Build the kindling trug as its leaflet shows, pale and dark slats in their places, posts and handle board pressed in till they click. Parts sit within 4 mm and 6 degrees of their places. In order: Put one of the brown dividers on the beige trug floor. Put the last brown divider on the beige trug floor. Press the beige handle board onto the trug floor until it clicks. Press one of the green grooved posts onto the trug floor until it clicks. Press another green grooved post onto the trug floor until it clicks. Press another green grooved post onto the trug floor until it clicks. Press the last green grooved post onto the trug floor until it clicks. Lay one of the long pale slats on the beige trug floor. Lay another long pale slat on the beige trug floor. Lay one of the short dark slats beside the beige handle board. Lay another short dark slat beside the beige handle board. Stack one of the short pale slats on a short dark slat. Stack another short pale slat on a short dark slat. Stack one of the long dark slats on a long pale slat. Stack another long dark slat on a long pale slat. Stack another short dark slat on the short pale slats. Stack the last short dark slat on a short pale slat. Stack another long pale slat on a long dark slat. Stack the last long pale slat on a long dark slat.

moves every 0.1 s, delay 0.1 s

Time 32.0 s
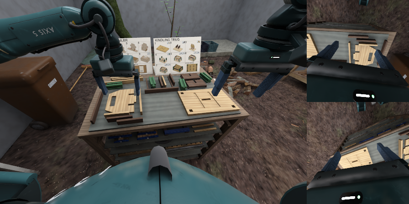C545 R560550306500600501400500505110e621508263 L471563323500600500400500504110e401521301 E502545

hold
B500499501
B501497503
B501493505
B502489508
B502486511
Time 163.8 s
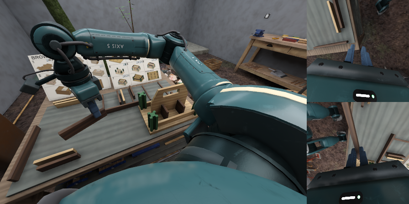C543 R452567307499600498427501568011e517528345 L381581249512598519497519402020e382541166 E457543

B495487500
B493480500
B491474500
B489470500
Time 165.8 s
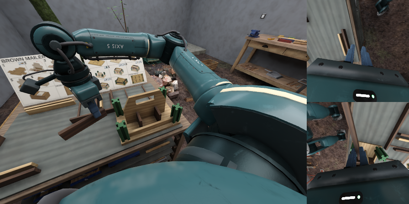C543 R452567307499600498427501568011e517528345 L381581249512598519497519402020e382541166 E457543

R513465512499489500500e517477500 L484520518494488502500
R521460519499486500500e529469500 L480526523492485502500
R528463525499485500500e537473500 L479528524492484502500
R534470529499485500500e543480500 L479528524492483503500
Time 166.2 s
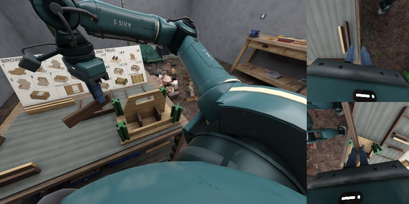C543 R459554313499600497416501555011e524520345 L374590257507599511514510402020e379543175 E457543

R537478533499485500500e546487499 L479527524493484503500
R540487535500484500500e546496499 L482523521494486503500
R541493535500484500500e544504499 L485519517494489502500
R541497535499484500500e543507497 L491510509497494502500
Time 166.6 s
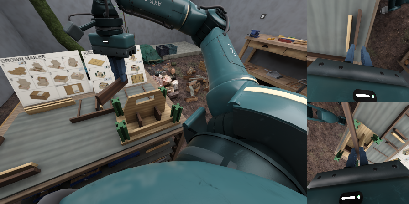C543 R476545327499600496406500534011e544514344 L366601266502600501536501407020e376546191 E457543

R542499536499484500500e540511496 L497504503
R541502536500484500500e537516496
R540508535500485500500e533517495 L500499500500500500500
R539516534500485500500e532519493
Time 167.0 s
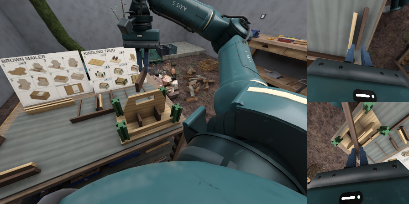C543 R494546343499600495401500511011e562520343 L364603268500600500539499408020e376547195 E457543

R537523532500484500500e530520492
R534530529500484500500
R530537525499484500500
R525542521499484500500
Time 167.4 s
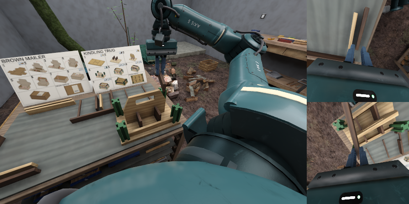C543 R510557356500600494401499487011e575529339 L364602268501600499539499408020e376547195 E457543

R520544517500485500500
R515541512500487500500
R511534509500489500500
R506520505500493500500
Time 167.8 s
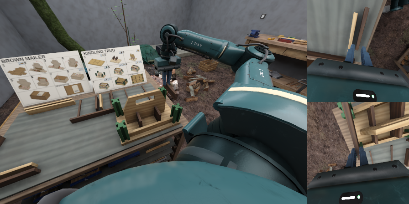C543 R518576363502600494406499467011e583536335 L364602268501600499539499408020e376547195 E457543

hold
hold
hold
hold
R498502499 L500504498
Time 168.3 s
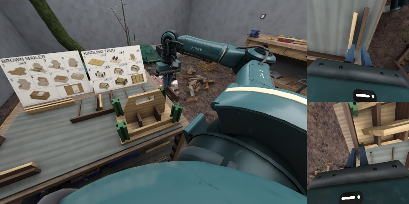C543 R520579364502600494407499463011e584537334 L364603268501600499539499408020e376547195 E457543

R496504498 L499507497
R497504499 L499508497
R499504500 L499509499500499500500
R500505500 L500515500
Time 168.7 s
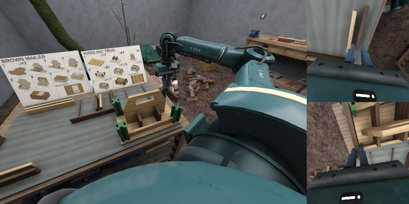C543 R518580364502600494407499463011e584537335 L364605267500600499539499408020e376548194 E457543

R500506500 L501521500
R500505501 L500521500
R499503502 L500518500
R499504501502500501500 L500510500
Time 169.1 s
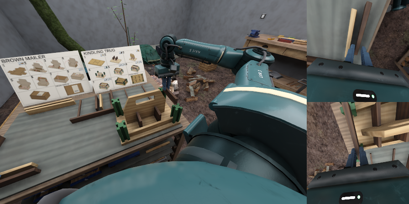C543 R518582364502600494407499463011e584537335 L364613267501600499540499408020e377551194 E457543

R500504500504500502500
R500503500504500502500
R500501500
hold
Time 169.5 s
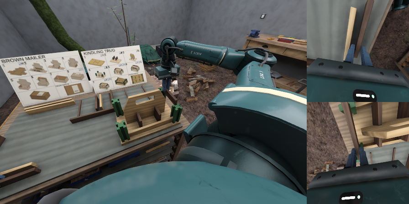C543 R518584364500600498407499463011e585538334 L364615267500600499540499408020e377552195 E457543

hold
R500513500 L500500500500500500480
R500526500501500501500
R500533500
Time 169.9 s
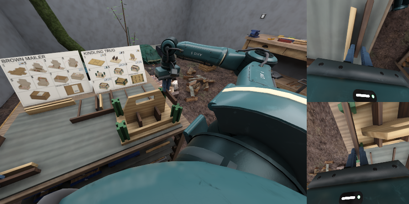C543 R518586364500600498407499463011e586538334 L364615267500600499540499408019e377552195 E457543

R500534500
R500531500501500500500
R500528500 L500499500
R500523500501500501500 L500490500
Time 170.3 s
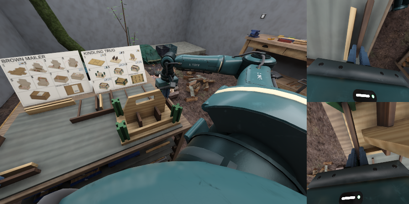C543 R518600364499600500407499463011e587540333 L364615267500600499540499408011e377552195 E457543

R500519500 L499481501
R500511500 L500475501
L500475500
L500484500
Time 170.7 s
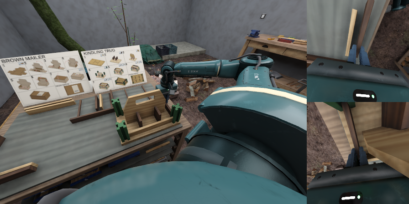C543 R518609364499600501407499463011e586542333 L364608267500600499540499408011e377549194 E457543

L500494500
hold
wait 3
L500501500
hold
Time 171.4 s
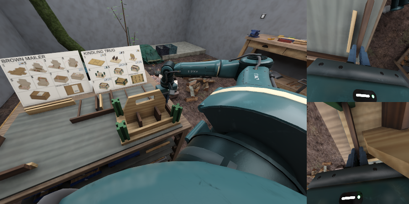C543 R518608364499600501407499463011e586542333 L364604267500600499540499408011e376548194 E457543

hold
hold
R500500500500500500510 L507483504500494500500
R500500500500500500505 L515465508500486500500
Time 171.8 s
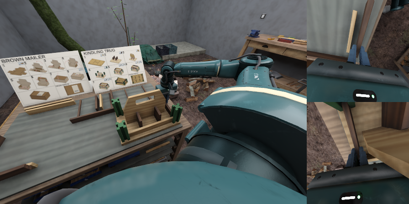C543 R518608364499600501407499463011e586542333 L364604267501600499541499409011e376548194 E457543

L522457512500482500500
R500498500 L529459516500481500500
R500487500 L535466519500481500500
R500475500 L540473522501481499500
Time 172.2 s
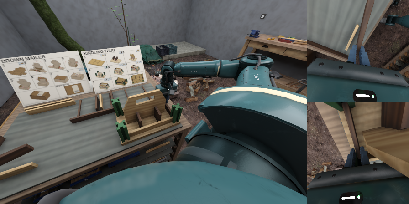C543 R518607364499600501407499463016e586542333 L375586273500600500564500423011e376542199 E457543

R499464499499499501500e502497499 L543482523501481499500e503489526
R496458498497498503500e501494498 L546489525501480499500
R484462490494497506500e496492503 L547495526500480500500
R470470481492495509500e490493506 L547498526500480500500
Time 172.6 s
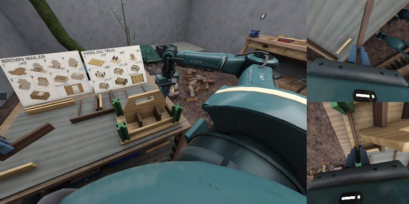C543 R515590362493600496408492460016e587539333 L397579285500600501585500448011e378538214 E457543

R463477477492494509500e486494509 L546500526501480499500
R462481476492494509500e485494510 L546500526501480499500
R466484478493495509500 L547499526501480499500
R473488482494496507500 L548500526501481500500
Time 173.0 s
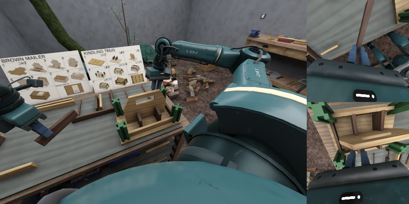C543 R501581353482597485414477455016e582537336 L415578295500600502596500472011e383536226 E457543

R485494489496498504500 L547500526501481500500
L546500526501480500500
L547500526501480499500
L547500525501481499500
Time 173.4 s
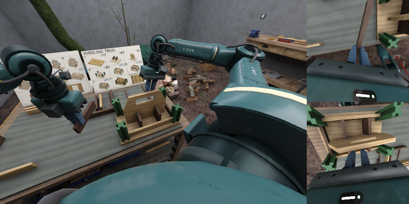C543 R495579349478595480416471454016e579536338 L436578307499600502600501501011e393535243 E457543

L546501525501481500500
L544503525501481500500
L539505522501483500500
L531506517501487500500
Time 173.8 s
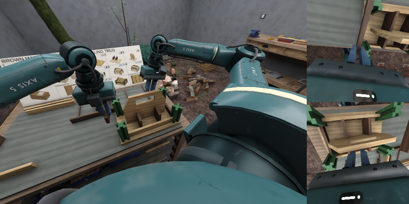C543 R495579349478595480416471454016e579536338 L456579318499600503596500529011e408534257 E457543

L517504509501493499500
L505502503
R499500500
L500500500500500500500
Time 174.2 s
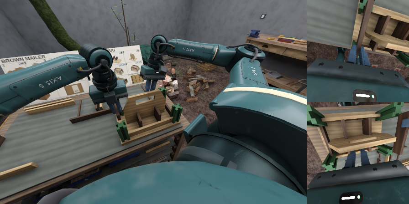C543 R495579349478595480416471454016e579536338 L462581321499600504592499538011e415534262 E457543

L500500499
L500501499501500501500
L499503499
L500504499
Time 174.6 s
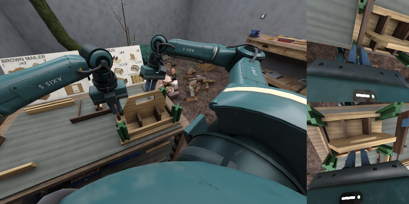C543 R495579349477595480416471454016e579536338 L462581321498600505592500538011e415534262 E457543

L500504499
L500505500501500500500
L500506500
L500505498
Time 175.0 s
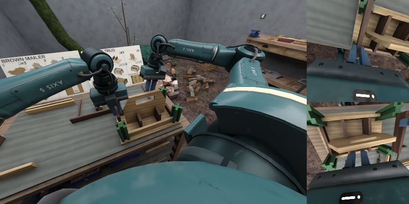C543 R495579349477595480416471454016e579536338 L462583321498600506592499538011e414535262 E457543

L501504497
L501504499498500499500
L500504501495500498500
L500503501
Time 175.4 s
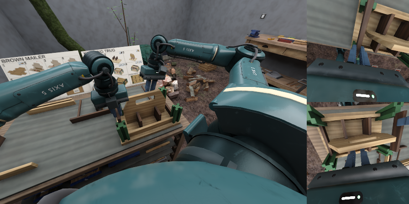C543 R495579349477595480416471454016e579536338 L462585320499600503592499538011e414536262 E457543

hold
hold
L500512500
L500525500
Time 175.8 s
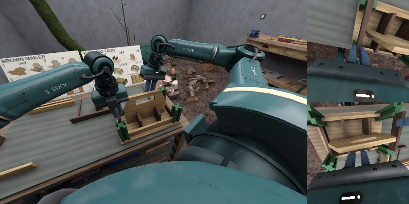C543 R495579349477595480416471454016e579536338 L462586321500600501592499538011e415537262 E457543

L500533500
L500533501
L500531501
L500528500
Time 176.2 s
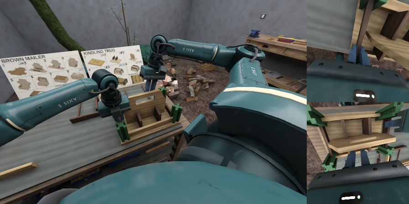C543 R495579349477595480416471454016e579536338 L462601321500600501592500538011e415543262 E457543

L500524500499500500500
L500519500
L501510500
hold
